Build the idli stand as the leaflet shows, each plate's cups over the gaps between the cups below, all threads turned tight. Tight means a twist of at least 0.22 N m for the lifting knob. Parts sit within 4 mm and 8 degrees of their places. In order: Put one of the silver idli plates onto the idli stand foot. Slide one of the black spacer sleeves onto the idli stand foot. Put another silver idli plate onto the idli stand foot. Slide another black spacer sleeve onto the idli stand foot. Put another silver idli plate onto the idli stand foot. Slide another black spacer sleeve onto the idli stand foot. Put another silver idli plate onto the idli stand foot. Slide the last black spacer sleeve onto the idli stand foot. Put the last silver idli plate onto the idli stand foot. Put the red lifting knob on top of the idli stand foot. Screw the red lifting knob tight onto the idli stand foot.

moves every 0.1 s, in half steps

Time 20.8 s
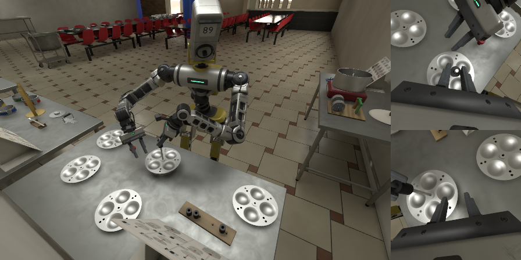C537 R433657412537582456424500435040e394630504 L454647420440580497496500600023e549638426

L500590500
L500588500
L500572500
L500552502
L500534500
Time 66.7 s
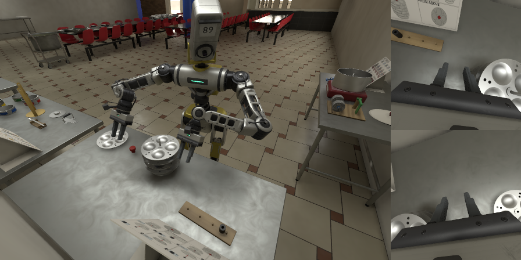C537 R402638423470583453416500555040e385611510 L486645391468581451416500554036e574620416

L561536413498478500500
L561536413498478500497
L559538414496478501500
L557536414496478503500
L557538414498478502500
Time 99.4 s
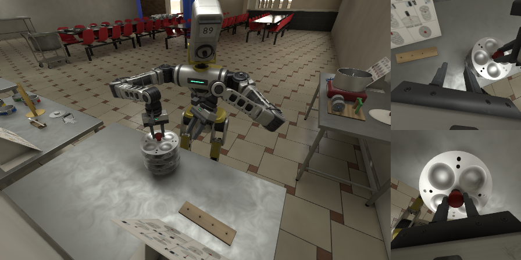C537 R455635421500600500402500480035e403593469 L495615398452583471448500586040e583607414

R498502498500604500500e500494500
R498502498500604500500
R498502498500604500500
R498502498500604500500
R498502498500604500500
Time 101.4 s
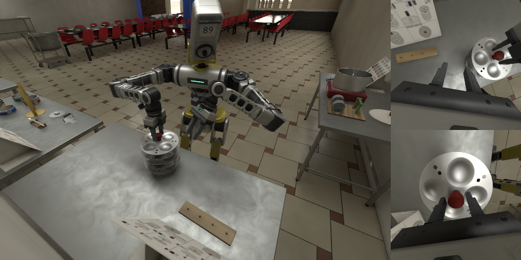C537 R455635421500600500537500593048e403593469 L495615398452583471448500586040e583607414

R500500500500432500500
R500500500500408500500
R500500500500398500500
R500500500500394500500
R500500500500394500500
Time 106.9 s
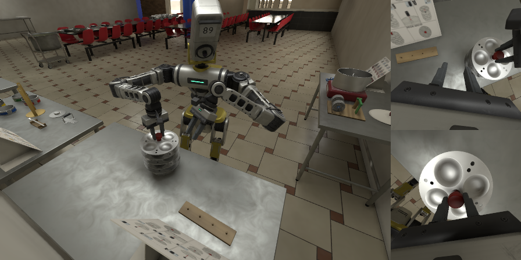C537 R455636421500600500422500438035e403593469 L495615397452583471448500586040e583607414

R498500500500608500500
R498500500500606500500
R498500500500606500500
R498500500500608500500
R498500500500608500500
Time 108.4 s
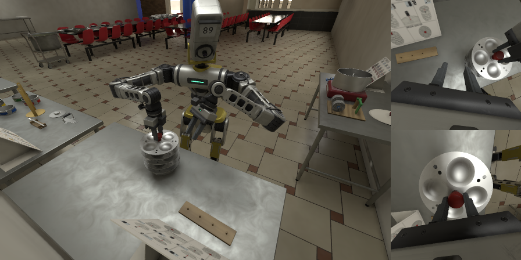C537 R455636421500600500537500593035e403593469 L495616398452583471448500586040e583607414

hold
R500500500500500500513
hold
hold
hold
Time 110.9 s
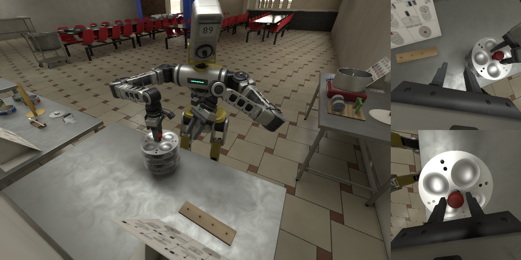C537 R455636421500600500495500400048e403593469 L495616398452583471448500586040e583607414

R500500500500392500500
R500500500500394500500
R500500500500394500500
R500500500500394500500
R498500500500394500500
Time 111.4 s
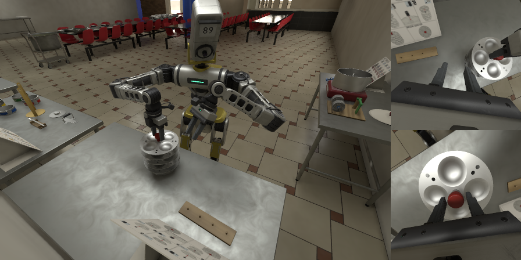C537 R455636421500600500580500440048e403594469 L495616398452583471448500586040e583607414

R498500500500392500500
R500500500500392500500
R502500500500394500500
R500500500500396500500
R500500500500406500500
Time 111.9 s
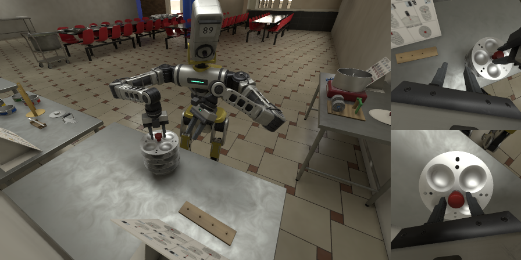C537 R455636421500600500597500524048e403594469 L495616398452583471448500586040e583607414

R500500500500424502500
R500500500500454502500
hold
hold
hold
R500500500500500500460
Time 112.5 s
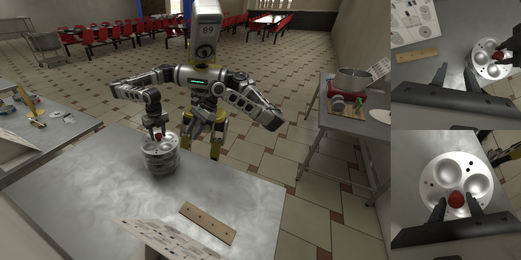C537 R455636421500600500582500558048e403594469 L495615398452583471448500586040e583607414

R500500500500500500460
R500500500500500500460
R500500500500502500490
R500500500500520500490
R500500500500552500490e496490503
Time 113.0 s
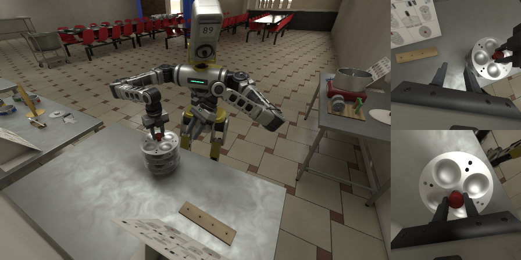C537 R455636421500600500585500553035e403594469 L495616398452583471448500586040e583607414

R500500500500580498500
R500500500500598498500
R500500500500604500500
R500500498500606500500
R498500498500608498500
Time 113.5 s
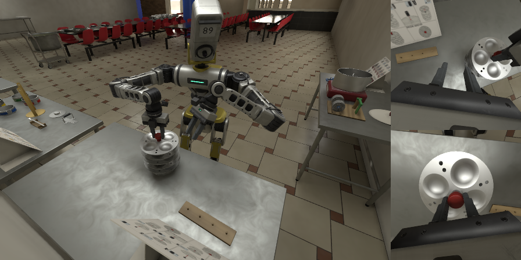C537 R455636421500600500595500470035e403593469 L495615398452583471448500586040e583607414

R498500500500608500500
R498500500500608500500
R498500500498608500500
R498500500498606500500
R498500500500606500500
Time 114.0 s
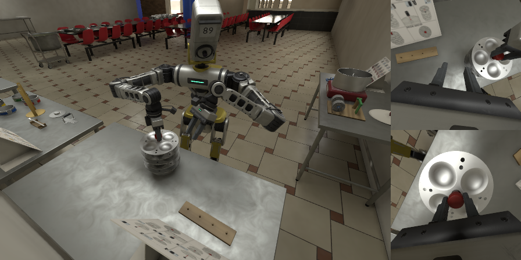C537 R455636421500600500537500407035e403593469 L495616397452583471448500586040e583607414

R498500500500608500500
R498500500498608500500
R498500500500608500500
R498500500500606500500
R498500500500606500500
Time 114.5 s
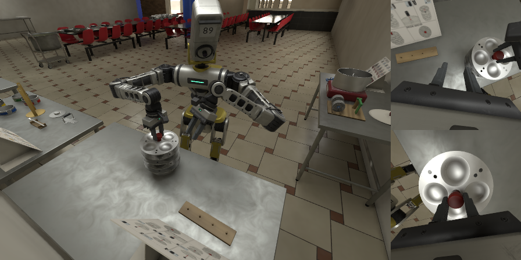C537 R455636421500600500443500418035e403593469 L495616398452583471448500586040e583607414

R498500500500608500500
R498500500500608500500
R498500500500606500500
R498500500500606500500
R498500500500608500500
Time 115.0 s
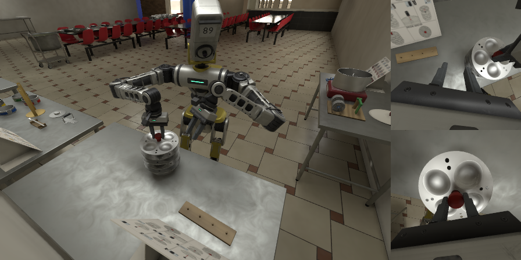C537 R455636421500600500401500512035e403593469 L495616398452583471448500586040e583607414

R500500500500608500500
R500500500500608500500
R500500500500606500500
R500500500500606500500e500494500
R500500500500608500500
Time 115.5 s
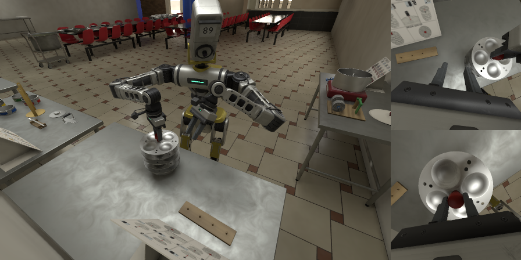C537 R455636421500600500455500589035e403593469 L495615398452583471448500586040e583607414

R500500500500608500500
R500500500500600500500
R500500500500586500500
R500500500500562500500
R500500500500530500500
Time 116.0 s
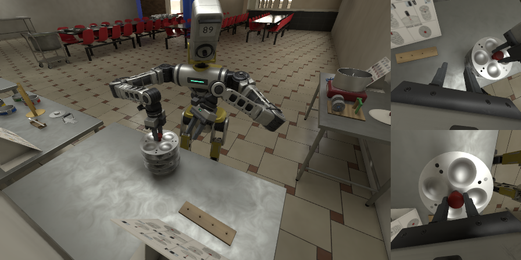C537 R455636421500600500531500595035e403593469 L495616398452583471448500586040e583607414

hold
hold
R500500500500500500513
hold
hold
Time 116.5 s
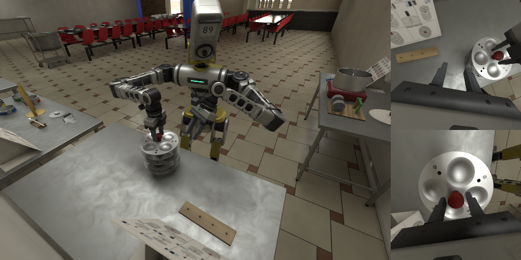C537 R455636421500600500538500592048e403593469 L495615398452583471448500586040e583607414

hold
R500500500500494500500
R500500500500464500500
R500500500500432500500
R500500500500410500500
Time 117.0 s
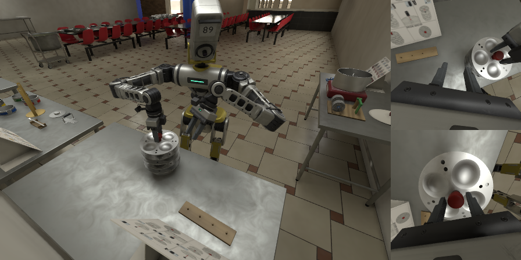C537 R455636421500600500505500600048e403593469 L495615398452583471448500586040e583607414

R500500500500398500500
R500500500500394500500
R500500500500394500500
R500500500500392500500
R500500500500392500500
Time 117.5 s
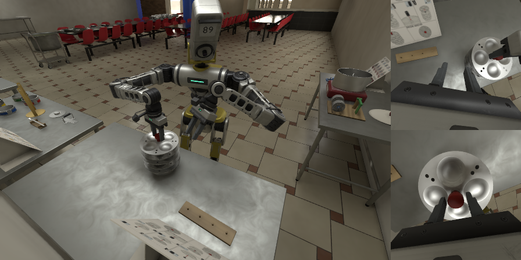C537 R455636421500600500420500560048e403593469 L495616398452583471448500586040e583607414

R500500500500394500500
R500500500500394500500
R500500500500392500500
R500500500500392500500
R500500500500394500500
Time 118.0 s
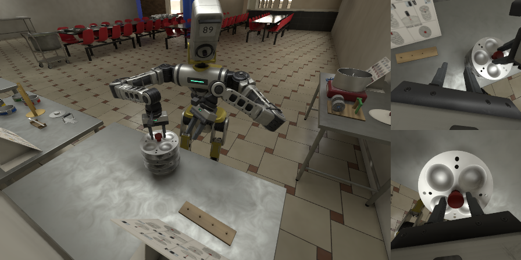C537 R455636421500600500406500467048e403594469 L495616398452583471448500586040e583607414

R500500500500394500500
R500500500500392500500
R500500500500392500500
R500500500500394500500
R500500500500394500500
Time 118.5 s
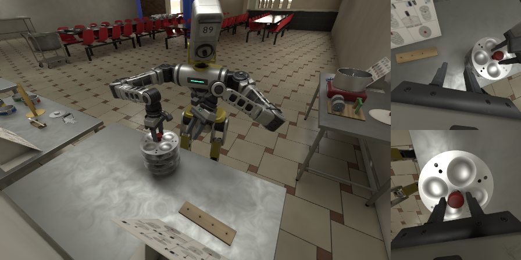C537 R455636421500600500475500403048e403594469 L495616398452583471448500586040e583607414

R500500500500392500500
R500500500500392500500
R500500500500394500500
R500500500500394500500
R500500500500394500500
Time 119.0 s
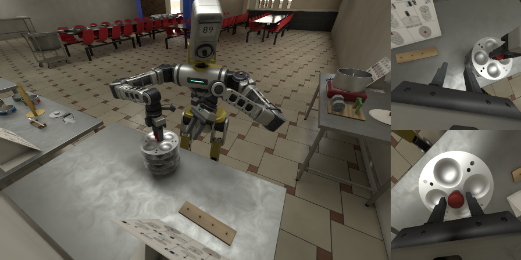C537 R455636421500600500567500426048e403594469 L495616398452583471448500586040e583607414

R500500500500394500500
R500500500500392500500
R500500500500392500500
R498500500500394500500
R498500500500396500500
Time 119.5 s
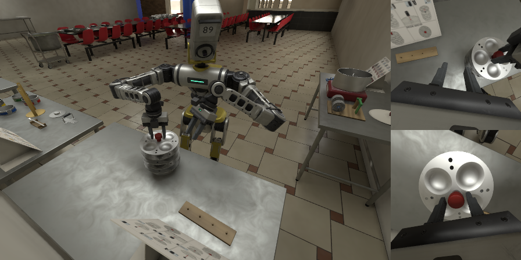C537 R455636421500600500599500515048e403594469 L495616398452583471448500586040e583607414

R500500500500406500500
R502500500500422500500
R500500500500454500500
R500500500
hold
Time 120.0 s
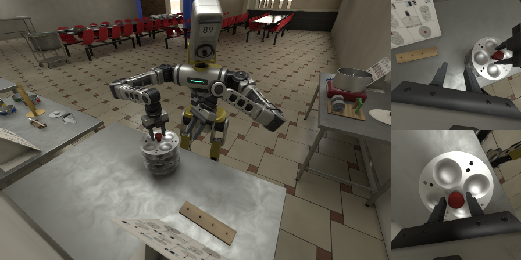C537 R455636421500600500582500558048e403594469 L495616398452583471448500586040e583607414

hold
R500500500500500500460
R500500500500500500460
R500500500500500500460
R500500500500500500490
R500500500500520500490
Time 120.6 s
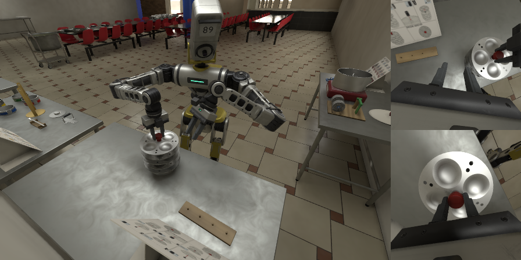C537 R455636421500600500582500558035e403594469 L495616398452583471448500586040e583607414

R500500500500552500490e502492498
R500500500500580500500
R500500500500598500500
R500500500500604500500
R500500500500606500500
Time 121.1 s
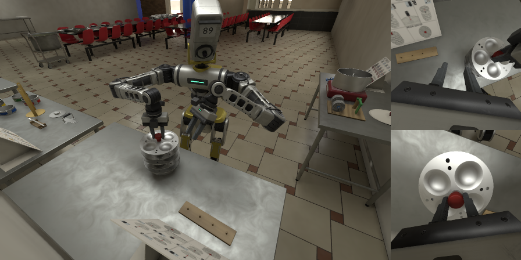C537 R455636421500600500599500490035e403593469 L495615398452583471448500586040e583607414

R500500500500608500500
R498500500500608500500
R498500500500608500500
R498500500500608500500
R498500500500606500500
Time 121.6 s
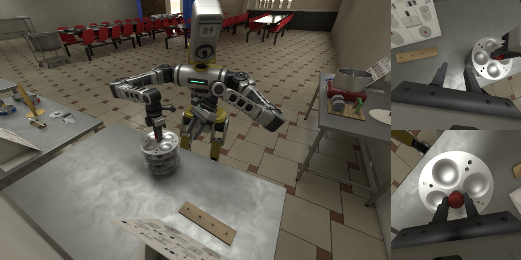C537 R455636421500600500546500411035e403594469 L495615398452583471448500586040e583607414

R498500500500606500500
R498500500500608500500
R498500500500608500500
R498500500500608500500
R498500500500606500500
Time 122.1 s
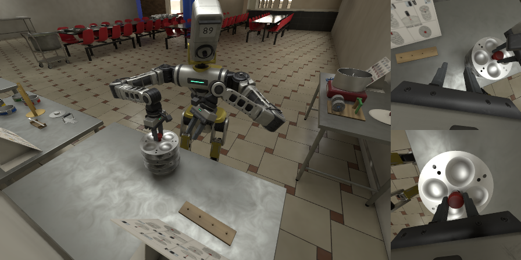C537 R455636421500600500451500413035e403594469 L495616398452583471448500586040e583607414

R498500500500606500500e500494500
R498500500500608500500
R498500500500608500500
R498500500500608500500
R498500500500608500500
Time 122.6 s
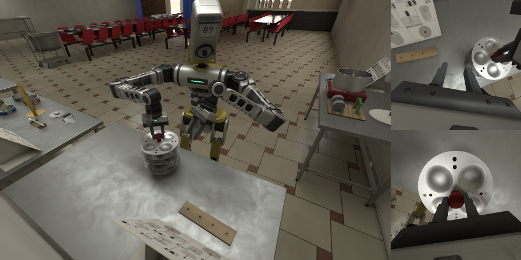C537 R455636421500600500402500482035e403593469 L495616398452583471448500586040e583607414

R498500500500606500500
R500500500500606500500
R500500500500608500500
R500500500500608500500
R500500500500606500500
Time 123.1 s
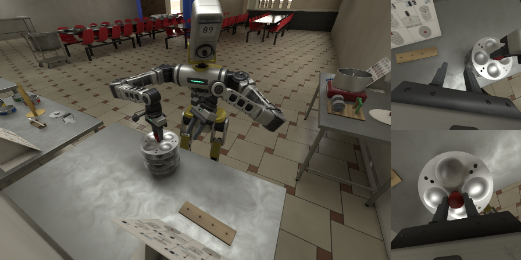C537 R455636421500600500439500579035e403594469 L495616398452583471448500586040e583607414

R500500500500606500500
R500500500500608500500
R500500500500600500500e496492503
R500500500500588500500
R500500500500562500500
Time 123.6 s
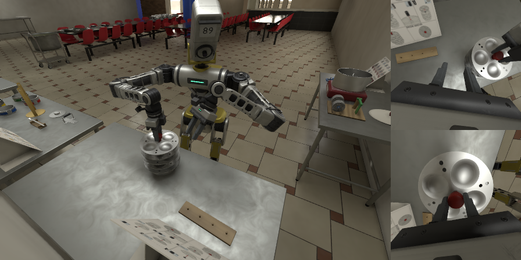C537 R455636421500600500518500598035e403593469 L495616398452583471448501586040e583607414

R500500500500530500500
hold
hold
R500500500500498500513
hold
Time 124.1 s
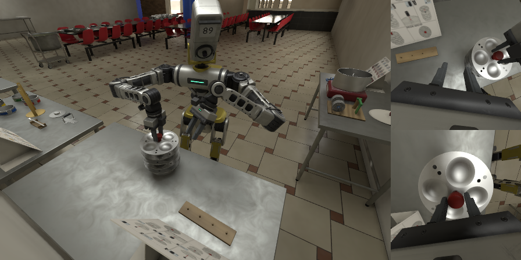C537 R455636421500600500538500593048e403593469 L495615398452583471448500586040e583607414

hold
hold
R500500500500496500500
R500500500500466500500
R500500500500432500500
R500500500500408500500
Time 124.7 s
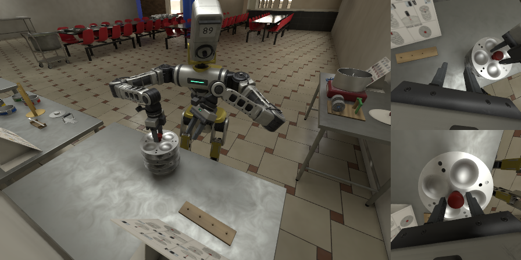C537 R455636421500600500513500599048e403593469 L495616398452583471448500586040e583607414

R500500500498398500500
R500500500498394500500
R500500500500394500500
R500502500500394500500
R500502500500394500500
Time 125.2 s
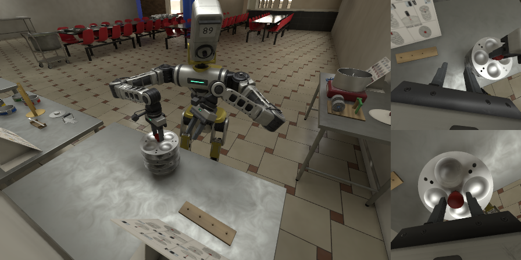C537 R455636421500600500433500575048e403593469 L495616398452583471448500586040e583607414

R500500500500392500500
R500498500500392500500
R500500500500394500500
R500500500500394500500
R500500500500392500500
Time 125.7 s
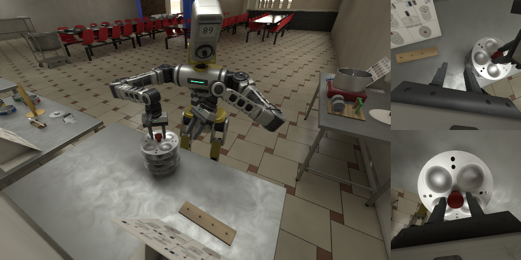C537 R455637421500600500403500476048e403594469 L495616398452583471448500586040e583607414

R500500500498392500500
R500500500498394500500
R500500500500394500500
R500500500500394500500
R500500500500394500500
